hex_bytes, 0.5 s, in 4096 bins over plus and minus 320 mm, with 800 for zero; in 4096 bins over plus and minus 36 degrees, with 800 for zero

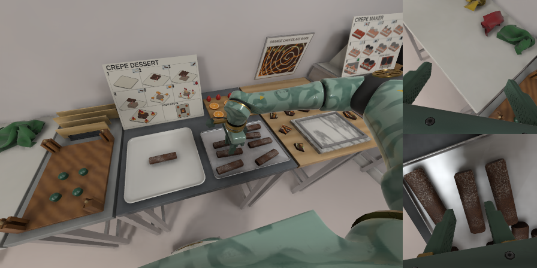R 114 484 339, 0 100 0, -18 1 98, 41. L -668 177 -62, -63 65 43, 57 1 82, 102. Base. Head -15 50. Camera 549, 0 77 64, 100 0 0

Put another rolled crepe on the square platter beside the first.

7DF8018F18047F17FFA0080080080080080080011E800800800800800
